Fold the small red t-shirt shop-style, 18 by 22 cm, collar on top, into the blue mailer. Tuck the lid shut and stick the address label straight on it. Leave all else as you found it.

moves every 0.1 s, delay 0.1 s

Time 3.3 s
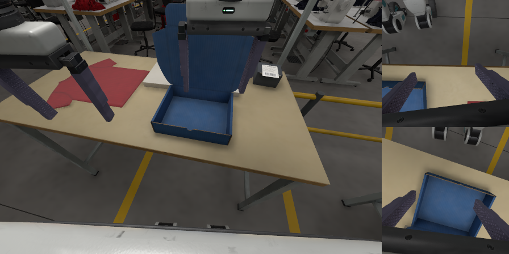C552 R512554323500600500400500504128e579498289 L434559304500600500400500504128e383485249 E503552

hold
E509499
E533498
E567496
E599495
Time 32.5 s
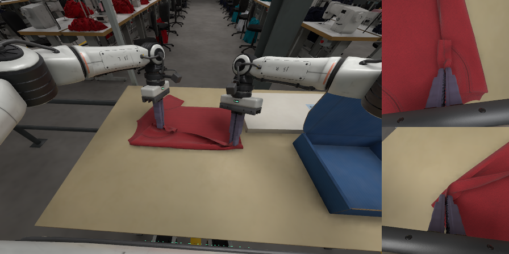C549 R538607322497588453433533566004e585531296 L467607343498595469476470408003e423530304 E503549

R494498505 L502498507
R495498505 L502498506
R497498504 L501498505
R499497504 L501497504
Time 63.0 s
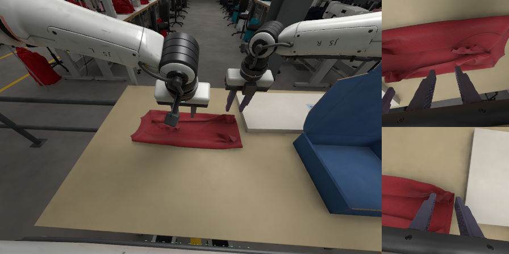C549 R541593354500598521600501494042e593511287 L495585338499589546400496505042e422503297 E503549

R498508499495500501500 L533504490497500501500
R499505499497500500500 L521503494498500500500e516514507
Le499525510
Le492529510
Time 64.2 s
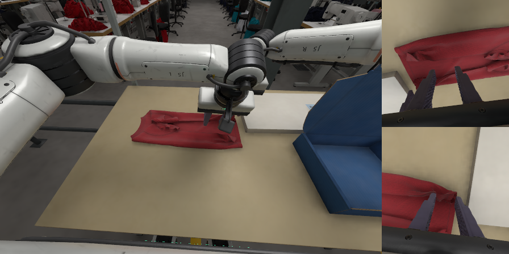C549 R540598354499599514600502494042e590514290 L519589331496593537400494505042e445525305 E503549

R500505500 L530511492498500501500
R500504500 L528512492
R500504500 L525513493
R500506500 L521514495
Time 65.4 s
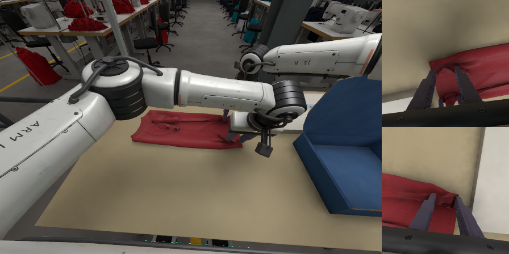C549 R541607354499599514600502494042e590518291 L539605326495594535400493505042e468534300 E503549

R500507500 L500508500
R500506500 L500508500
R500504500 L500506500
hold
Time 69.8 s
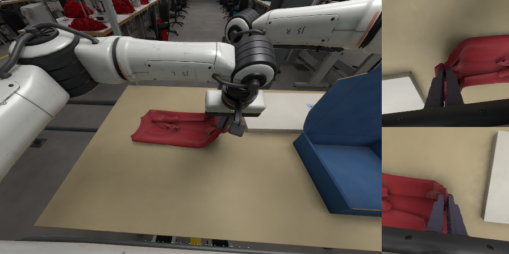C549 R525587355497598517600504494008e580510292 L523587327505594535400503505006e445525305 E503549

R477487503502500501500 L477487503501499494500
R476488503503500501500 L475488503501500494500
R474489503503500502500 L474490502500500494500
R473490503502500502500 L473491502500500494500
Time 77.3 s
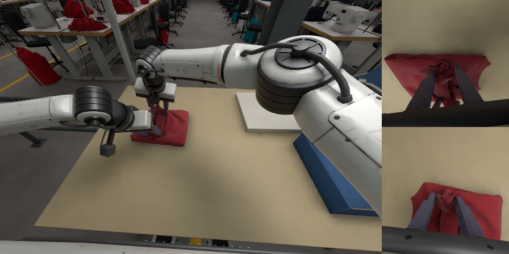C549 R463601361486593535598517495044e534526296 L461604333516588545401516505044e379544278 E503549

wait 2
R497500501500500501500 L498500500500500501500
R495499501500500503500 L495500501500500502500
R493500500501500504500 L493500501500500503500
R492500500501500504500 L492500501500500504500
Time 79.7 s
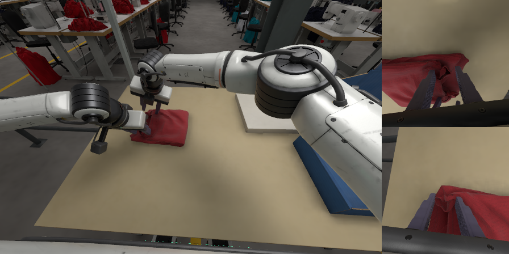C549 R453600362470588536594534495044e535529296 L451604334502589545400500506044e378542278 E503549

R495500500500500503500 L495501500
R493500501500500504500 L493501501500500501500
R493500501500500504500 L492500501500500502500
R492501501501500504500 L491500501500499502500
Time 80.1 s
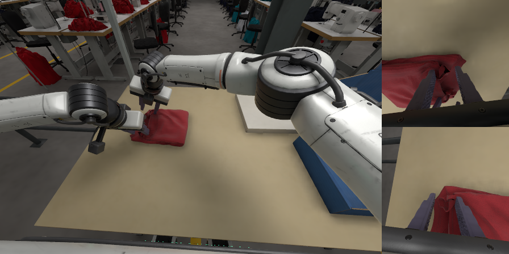C549 R451600363466587536592538495044e535529297 L448604334502589545400499506044e377542277 E503549

R491501501501500504500 L491501501500499502500
R492501500500500504500 L491501501500500502500
R492500500500500504500 L492501501
R493500501500500504500 L493500501501500501500
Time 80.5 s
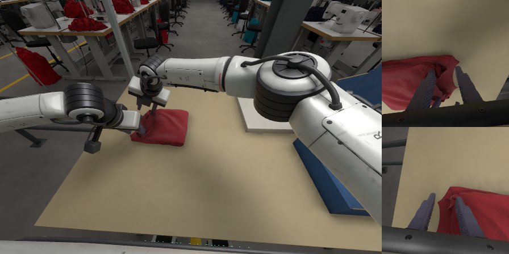C549 R448601363461585536590543495044e535531297 L444604334499589545400496505044e376542275 E503549

R494500501500500503500 L495500501
L497501500500500501500
R499500500
L500500500
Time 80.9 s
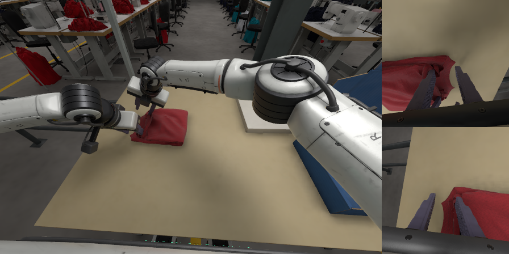C549 R446601363458583536588546495044e535532297 L443604335498589546400495505044e375542274 E503549

hold
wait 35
R502495500 L501494500
R504489500 L502487500
R506485500 L504483499
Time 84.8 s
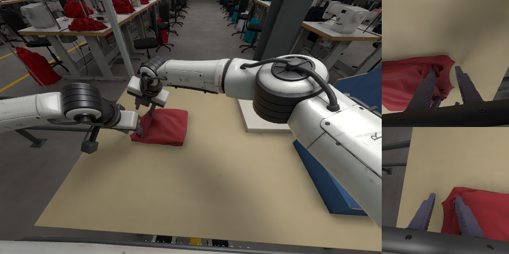C549 R446600363458583536588546495044e536532297 L443603335498589546400495505044e375541274 E503549

R508485499 L507482499499500501503
R513485499499500499500 L511482499
R516486498497499497503 L515483498499500501500
R519488498497499495500 L519485497498500501500
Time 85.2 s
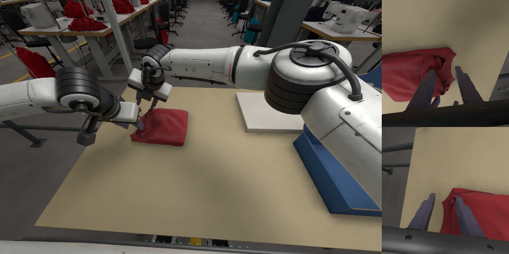C549 R450593363459584536589546495044e540527298 L446595334497589545400494505044e378538277 E503549

R522491498496499494500 L523488497498500501504
R525493498496499494500 L526491497498500501500
R526495498496499494504 L527493496498500501500e524492521
R526497498495499494500 L528496496498500501500e525492520
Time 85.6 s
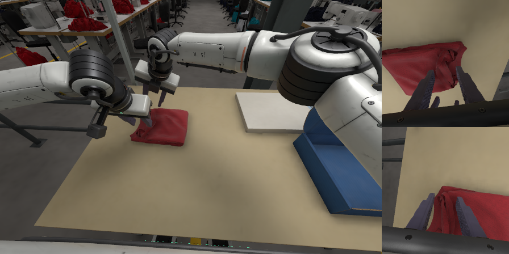C549 R459589362465589531592538494047e544523298 L456590333496590543400493505048e386536286 E503549

R526499498495498494500 L529498496498500501500
R527501498496498494500 L528499496498499501500
R527501498496499494500 L528499497499499501503
R526503497496499494500 L528502496498500501500
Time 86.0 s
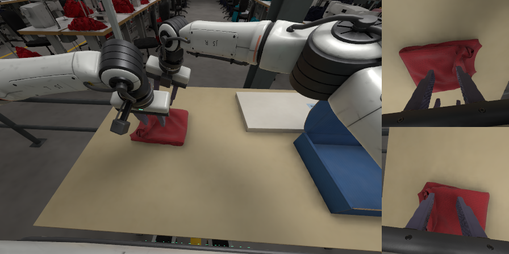C549 R471587361473593524595529494048e549521298 L468588331494592540401491505048e398532295 E503549

R525504498496499494503 L526503497498500501500
R523504498496499494500 L525503497498500501500
R522504498497499495500 L524504497
R520504498497499495500 L522504497499500501500
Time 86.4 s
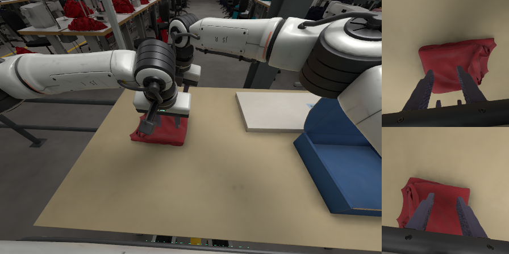C549 R482589360481596518598520494051e552521298 L480589330492593537401489505051e411532301 E503549

R518504498497500495500 L520504498
R515504499497500496500 L517504498499500500500
R513503499498499497500 L514503498
R508502499 L508502499499501500500
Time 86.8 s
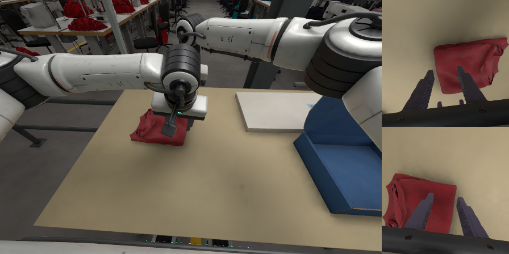C549 R490591359487598514599514494051e553521299 L489591329490593535401488505051e420532304 E503549

hold
L500500500500500500500
L500500500
R500501500 L500501500
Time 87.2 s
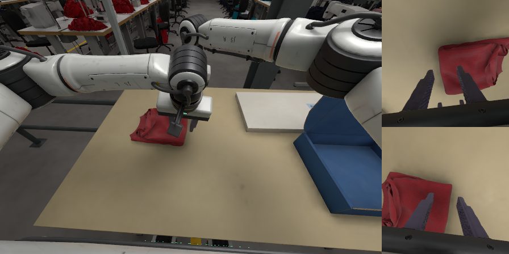C549 R492591359488598513599512495051e555521299 L491591328490593535401488505051e422533304 E503549

R500506500 L500505500
R500511500 L500510500
R501513501 L500513500
R501513501 L500513500
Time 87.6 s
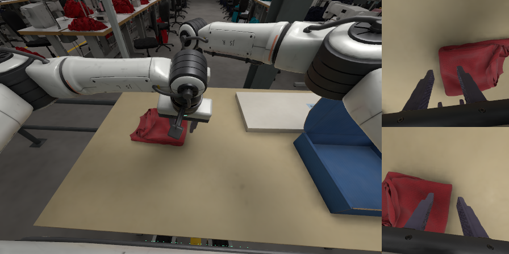C549 R492594359488598513599512495051e555522299 L491593328490593535401488505051e422534304 E503549

R500513500 L500513500
R500514500 L500513501
R500514500 L500512500
R500513501 L499512500
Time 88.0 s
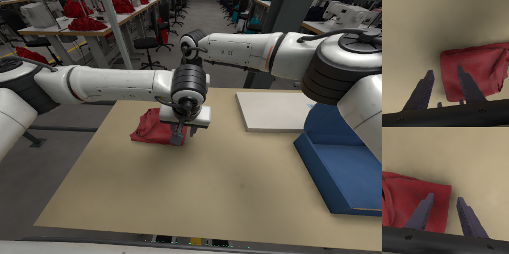C549 R492600359489598513599512495051e555525299 L491599328490593535401488505051e422537304 E503549

R500513500 L500512500
R500512500 L500512500
R500509500 L500509500
R500506500 L500506500
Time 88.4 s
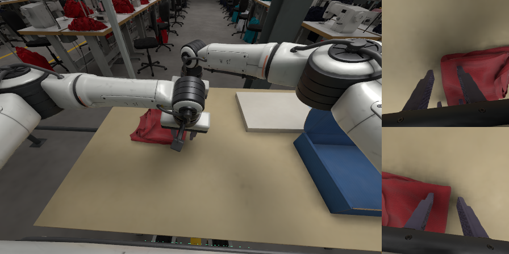C549 R493605359489598513599512495051e555528300 L491605328490593535401488505051e422539304 E503549

R500505500 L500505500
R500505500 L500505500
R500505500 L500505500
R500505500 L500504500
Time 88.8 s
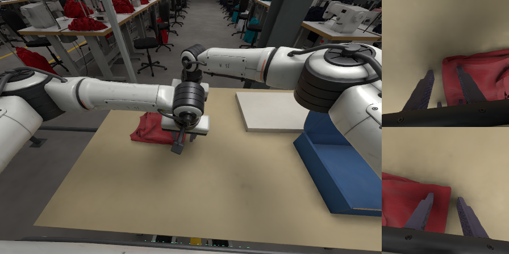C549 R492608359488598513599512495051e554529300 L491607328490593535401488505051e422541304 E503549

hold
L500502500
hold
hold
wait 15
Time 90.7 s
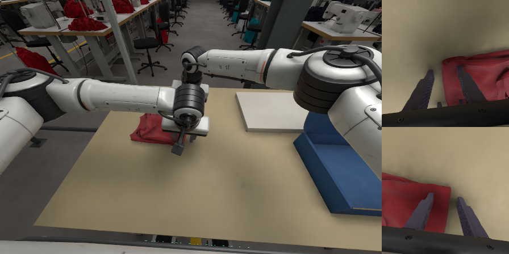C549 R492608360488598513599513495051e555530300 L491608328490593535401487505051e422541305 E503549

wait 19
R499502500499500499492 L500502501500500500492
R498502500499500500500 L498501501500500501500
R496502500500500502485 L496501500500500502485
R496502500500500503500 L495501500500500502500
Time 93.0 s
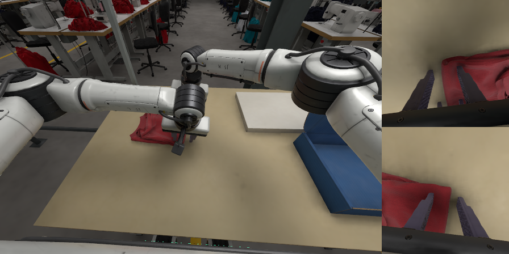C549 R492608360488598513599513495051e554530300 L490608329489593535401486505051e423541305 E503549

R494502500500500503480 L495501501500500502483
R496502501500500502500 L496502501500500503500
R497502501500500502492 L497502500500500503492
R497502500500500503500 L496501501500500503500
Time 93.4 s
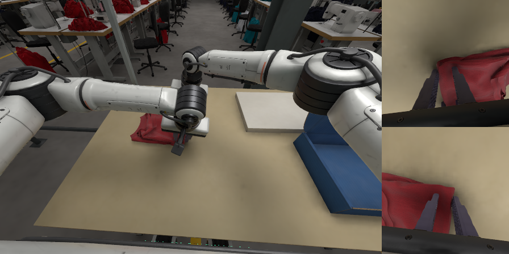C549 R490608360483598513598517495023e555530300 L488608329485592536402482505023e423540305 E503549

R497502500500500503493 L496501501500500502494
R497502500500500502500 L496501501500500502500
R496503500500500502491 L495502500500500503491
R496502501500500503491 L495501500499500503491
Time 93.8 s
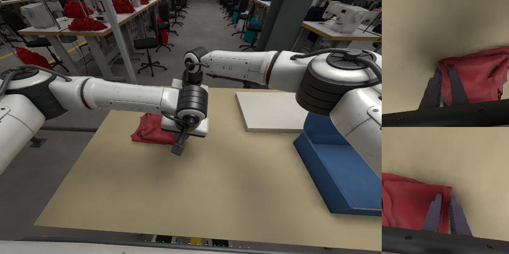C549 R489608360480597514598521495010e557531300 L487607329482592536402479505010e424540305 E503549

R496503500500500503495 L496502500499500503495
R497504500500500501495 L497502501500500502495
R498504500500500500495
hold
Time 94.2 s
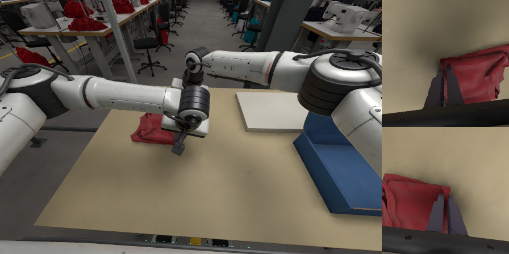C549 R488607360477596514597524495007e558531300 L486607329479591536403476505007e425539305 E503549

hold
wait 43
R498499500 L497498500499499499500
R496494500 L495493500
R494490500 L495488500500500499500
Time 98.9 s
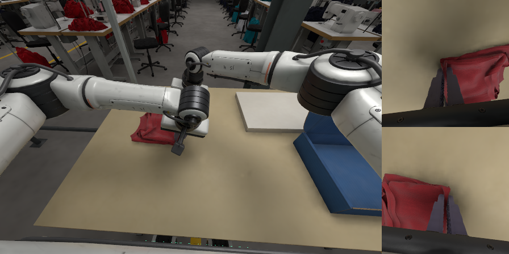C549 R487607360477596514597524495007e557531300 L485606329479591536403476505007e424539305 E503549

R494486500501500500500 L495485500500500499500
R495484500 L495484500500500499500
R495483501 L495484500500500498500
R495482501501501500500 L495482501e492486498
